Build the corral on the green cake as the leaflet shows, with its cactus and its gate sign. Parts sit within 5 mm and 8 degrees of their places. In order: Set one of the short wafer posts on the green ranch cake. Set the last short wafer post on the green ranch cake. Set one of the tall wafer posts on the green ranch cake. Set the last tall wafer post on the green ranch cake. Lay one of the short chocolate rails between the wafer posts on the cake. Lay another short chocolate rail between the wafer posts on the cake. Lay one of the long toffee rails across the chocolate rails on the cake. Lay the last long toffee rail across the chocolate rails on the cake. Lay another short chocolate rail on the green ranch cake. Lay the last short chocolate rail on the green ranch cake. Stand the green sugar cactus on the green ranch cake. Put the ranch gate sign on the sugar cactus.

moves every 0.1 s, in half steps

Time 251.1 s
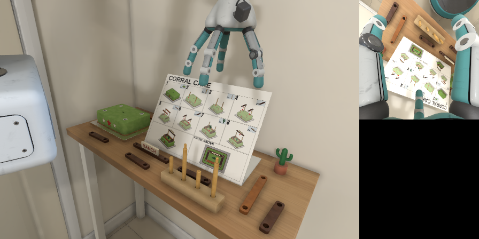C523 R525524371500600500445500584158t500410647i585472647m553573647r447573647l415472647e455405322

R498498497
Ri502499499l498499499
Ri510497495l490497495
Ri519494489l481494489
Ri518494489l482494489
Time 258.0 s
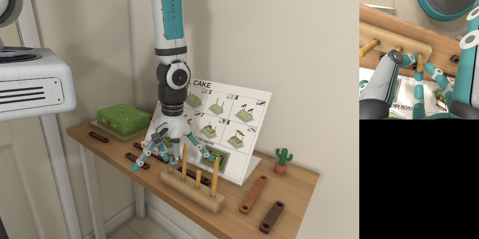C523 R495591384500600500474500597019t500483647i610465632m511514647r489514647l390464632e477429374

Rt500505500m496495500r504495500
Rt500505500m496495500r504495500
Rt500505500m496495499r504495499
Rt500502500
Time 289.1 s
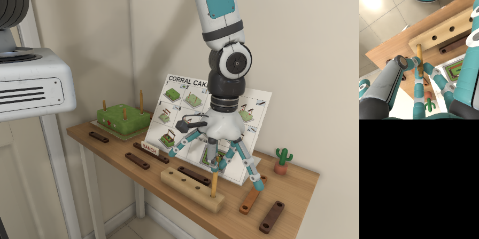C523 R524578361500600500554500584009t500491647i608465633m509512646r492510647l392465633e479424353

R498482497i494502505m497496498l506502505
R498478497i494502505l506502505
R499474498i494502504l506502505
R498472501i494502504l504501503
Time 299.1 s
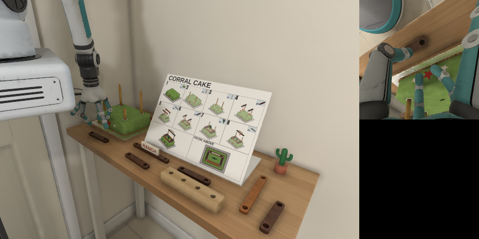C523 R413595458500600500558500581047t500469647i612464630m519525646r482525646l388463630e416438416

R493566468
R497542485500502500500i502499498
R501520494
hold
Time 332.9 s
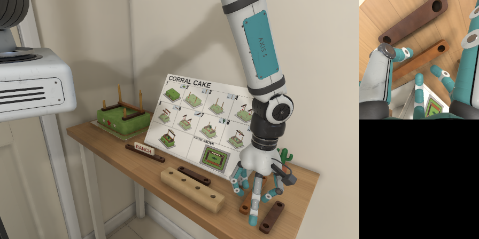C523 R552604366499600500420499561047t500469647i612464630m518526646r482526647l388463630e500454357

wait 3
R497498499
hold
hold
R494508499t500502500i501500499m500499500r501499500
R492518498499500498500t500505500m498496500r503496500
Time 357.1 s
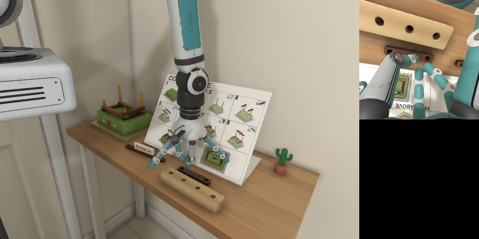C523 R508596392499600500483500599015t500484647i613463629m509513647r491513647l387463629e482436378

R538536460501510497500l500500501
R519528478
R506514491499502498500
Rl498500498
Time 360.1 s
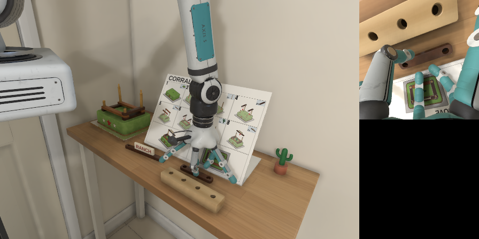C523 R517602391500600500546500589039t500473647i613463629m516522646r484522646l387463629e488443376

R503508501500536500500
R502512499500520500500
R499510498
hold
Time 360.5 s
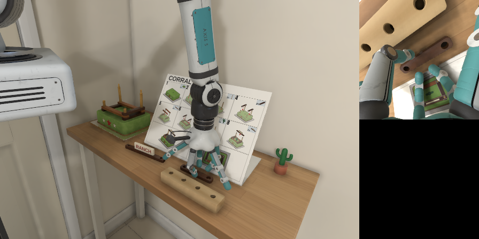C523 R518604391500600500562500579039t500473647i613463629m516522646r484522646l387463629e489445377

hold
hold
R501506497t500504500m498498500r502497500
R501516497500498500500t500507500m496495500r504495500
R499516498t500510500m494492500r506492500
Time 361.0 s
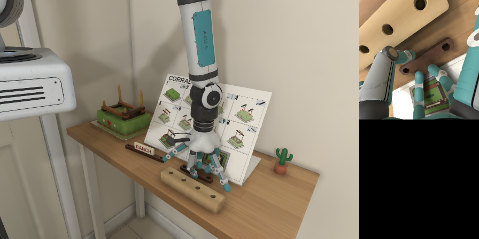C523 R518606391500600500561500579033t500476647i613463629m515520646r486520647l387463629e490446377

R499510498t500505500m497496500r503496500
Rt500504500m497496500r503495500
Rt500504498i499500501m499498499r501497499l501500501
Rt500509495i496501504m496494496r503494496l503501503
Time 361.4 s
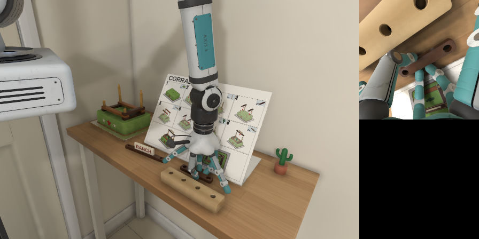C523 R518607391500600500561500579024t500481647i613463629m512517647r489516647l387463629e490447378

Rt500513492i494502505m494491493r506490493l506502506
Ri494502505m494490494l508503507
Rt500513493i494502505l507503506
R499492498i494502505l506502505
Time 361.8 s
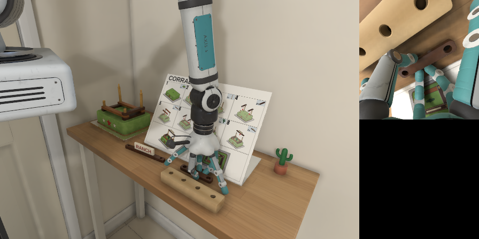C523 R518607391500600500561500579021t500482646i606465635m511516646r490516646l394466636e490448378

R497486499i494502505m496491495l506502505
R492476506500498500500i494502504
R481468518500492500500i494502504
R464462536500486500500
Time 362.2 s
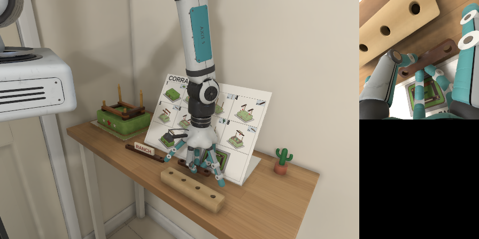C523 R515602394500600500558500582021t500482646i598468641m511516646r490516646l400468640e487443378

R445460551500480500500i495502503r504490495
R430458565500474500500
R424458574501472502500
R422458578501470502500i497501501m496491496
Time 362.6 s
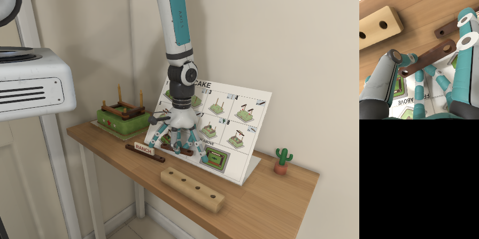C523 R502594407500600500544500590021t500482646i594469643m511516646r490515646l400468640e475435386

R421458576503470501500
R420458575501470502500i497501501
R421458576500470500500i497501501m496490495
R421458576500470500500
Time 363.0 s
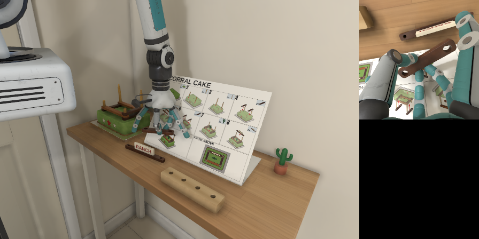C523 R483584426501600500519500598021t500482646i590471644m511516646r490516646l400468640e460428394

R421458576501470502500
R423458575501470502500
R423458575501470502500
R424458577501470502500
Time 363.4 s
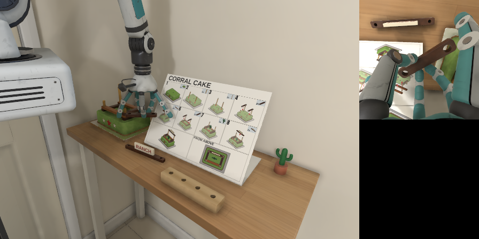C523 R466575443500600500496500600021t500482646i589471645m511516646r490515646l400468640e446424398

R424462577501470502500
R426462580501468502500
R429464581501464502500
R433468580501464502500
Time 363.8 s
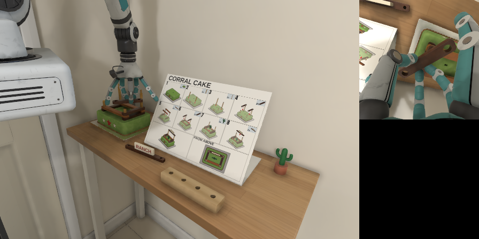C523 R450568461500600500471500596021t500482646i589471645m511516646r490516646l400468640e435423401

R436470581501464502500m497490495r503490495
R435470584501460502500
R437472585501460502500
R438474587503460501500
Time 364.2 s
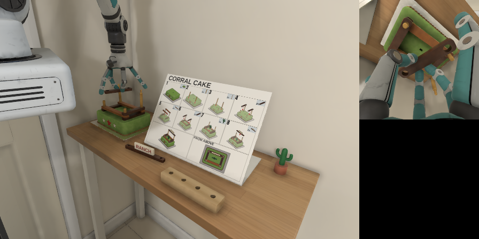C523 R436562480500600500445500583021t500482646i589471645m511515646r489515646l400468640e428427407

R438476584503460501500
R443480574500464500500
R452486561500470500500
R467494544503478501500
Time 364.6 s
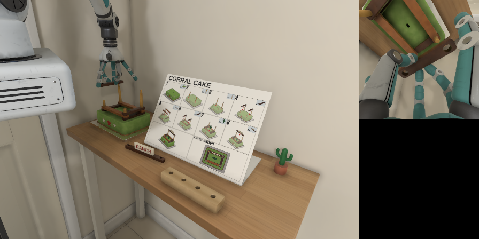C523 R425559495500600499427501568021t500482646i589471645m511515646r489515646l400468640e422434413

R479500526503486501500
R491500508
hold
hold
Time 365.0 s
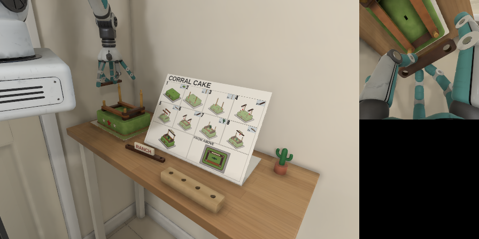C523 R423559499500600500423500563021t500482646i589471645m511515646r489515646l400468640e421437415

R499498498
R499498498
Rm497490495r502489496
R502500496498502501500
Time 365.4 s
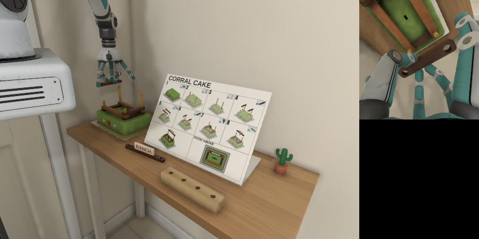C523 R422559499500600500423500564021t500482646i589471645m511515646r489515646l400468640e421437415

R503502498498504501500
R502512499
R501520497
R501524497500500500500
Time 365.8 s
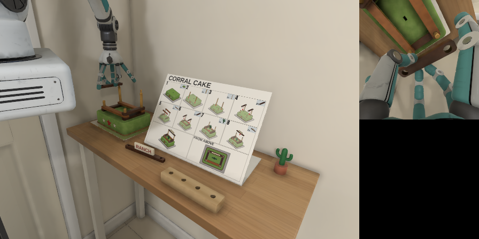C523 R423563499499600499424500565021t500482646i589471645m511515646r489515646l400468640e421439417

R501524497
R501528497
R499530498
R498538497
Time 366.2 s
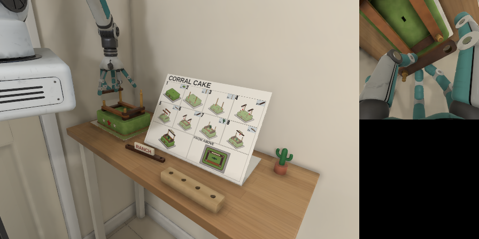C523 R423569499499600499424500565021t500482646i589471645m511515646r489515646l400468640e422443419

R498540497
R501536497
R501528497500498500500
R499526496m498490496r503489495
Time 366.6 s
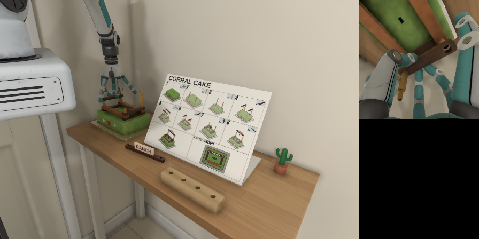C523 R423578499499600499423500564021t500482646i589471645m511515646r489515646l400468640e422448422

R499528498
R499526498
R498522497
R499510496
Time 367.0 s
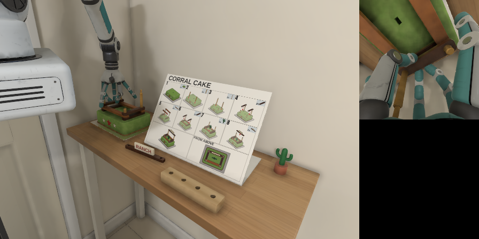C523 R423584499499600499423500564021t500482646i589471645m511515646r489515646l400468640e422451424

R499502496
hold
hold
R499498498t500507497m499495498r501495498
R499500498t500501500m500499500r500499500
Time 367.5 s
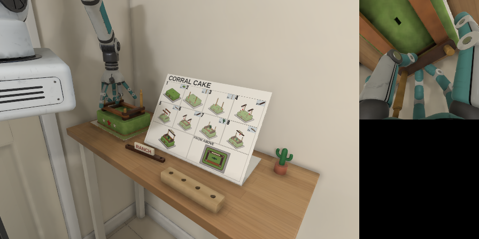C523 R423584499499600499423500564022t500481647i589471645m511516646r489515647l400468640e422452424

Rt500499500m500501500r500501500
Rm501501500r499501500
Rt500500499
R501496497t500499500i502499499m501501500r498501500l499500499
R501488497t500495500i503499499m504504500r496504500l498499499
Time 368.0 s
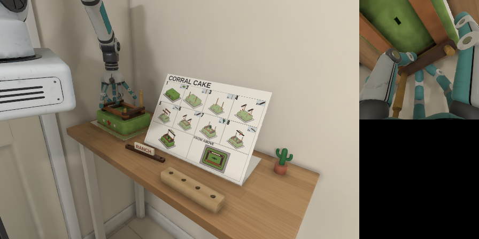C523 R423584499499600499423500564026t500479647i589471645m512517647r488517647l401468640e422452424

R501478494t500494500i513496493m504505500r496505500l493498494
R502464484500506500500i516495490m503503500r497504500l491497493
R507454474500514500500t500498500i515495490m501501500r499502500l491497492
R512450463500520500500i511496492l493498494
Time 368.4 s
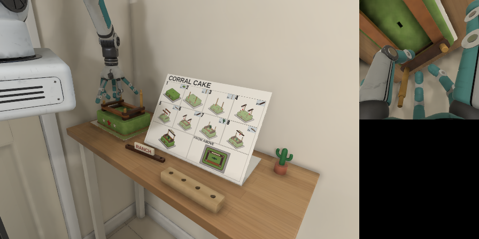C523 R423578498499600499425500566037t500474647i603467637m515521646r485521647l393465635e422446421

R517454457499524498500i507498494
R521460455499528498500t500501500l497499497
R524462453500532500500i503499497
R530458444500540500500i502499498
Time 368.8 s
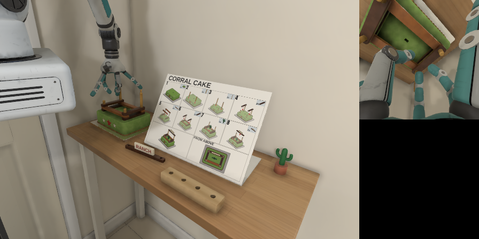C523 R428568487499600499442500582036t500474647i609465633m515521646r485521647l388464630e424435414

R541452435499548498500
R550450431501554497500i504499496
R558452432501560497500
R565458435500564500500
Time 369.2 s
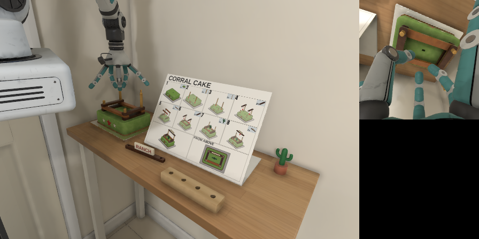C523 R439558474500600500479500598036t500474647i610464632m515521646r485521647l387464629e428423402

R569462442500564500500
R573466447499564498500
R576468452499566498500
R580470454500568500500
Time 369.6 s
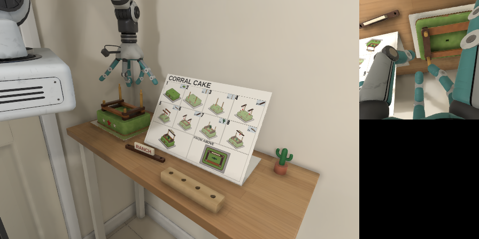C523 R453552463500600500522500598036t500474647i611464631m515521646r485521647l387464629e434416392

R581472456500566500500
R581476456501566497500
R582476460501568497500
R582478460499568498500
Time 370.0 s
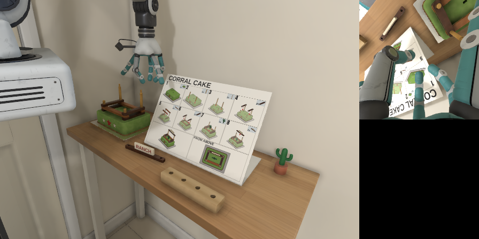C523 R473546453501600500572499569036t500474647i611464631m515521646r485521647l387464629e440414386

R582478460500568500500
R583478462502568499500
R583478459501568497500
R582480458501568497500
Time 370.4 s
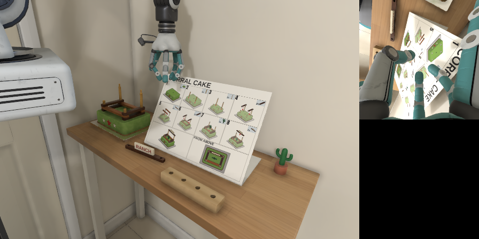C523 R489542446501600500595499531036t500474647i611464631m515521646r485521647l387464629e446413381

R581480459502568499500
R579482457502568499500
R578482455502568499500
R578482455502568499500
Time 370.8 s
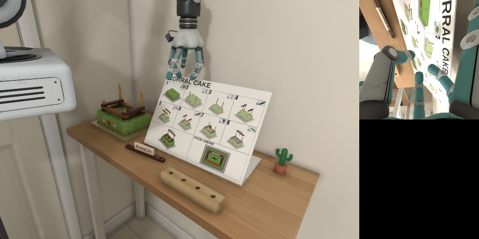C523 R509538436502600501596499473036t500474647i611464631m515521646r485521647l387464629e452413377

R578482455502568499500
R580484454502568499500
R581486456502568499500
R580488454500570500500
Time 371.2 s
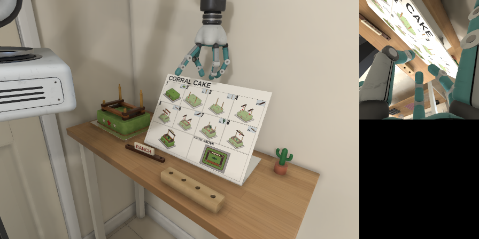C523 R527535427502600501570499429036t500474647i611464631m515521646r485521647l387464629e458415374

R580488454502570499500
R580490454502568499500
R581492456503568501500
R581496456503568501500
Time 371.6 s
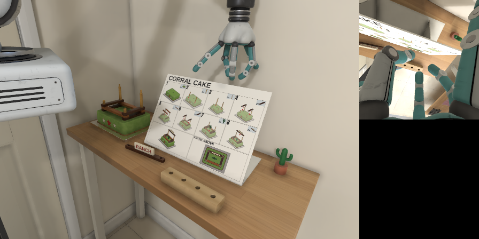C523 R544533418502600501525501403036t500474647i611464631m515521646r485521647l387464629e467420372

R581500456502566499500
R581506456502564499500
R576510459502562499500
R565514464502554499500
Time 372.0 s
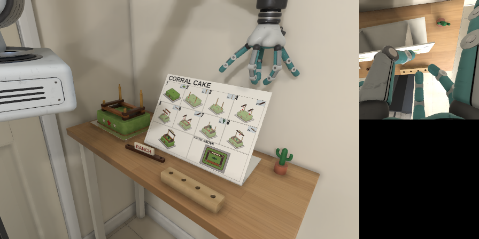C523 R562534409502600502476502403036t500474647i611464631m515521646r485521647l387464629e477427370

R555518471502544499500
R545520477502536499500
R541524478502532499500
R542534480502532499500
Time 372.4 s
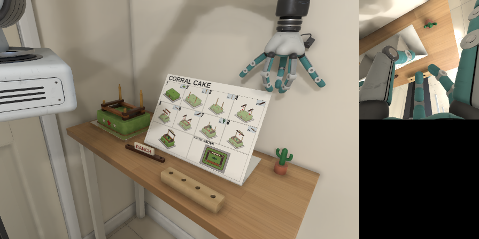C523 R573539404503600502448503414036t500474647i611464631m515521646r485521647l387464629e485434369

R544548480502534499500
R544572483502534499500
R542592484502532499500
R536610486502526499500
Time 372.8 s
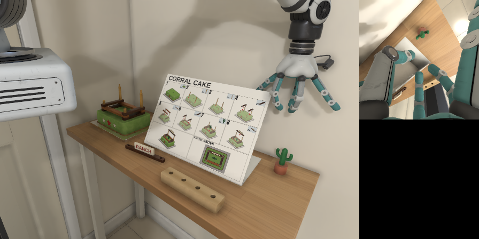C523 R583554400503600503428504430036t500474647i611464631m515521646r485521647l387464629e494448369

R528616491502518499500
R517610496502510499500
R507596500502504499500
R503568501
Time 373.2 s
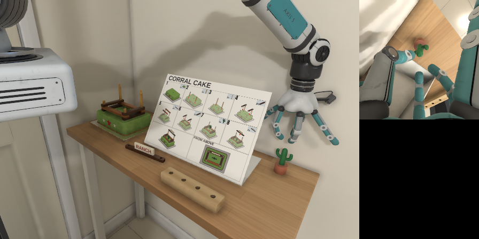C523 R588576399503600503422504437036t500474647i611464631m515521646r485521647l387464629e501466370

R500542500
R498518501499500498500
hold
R497498499
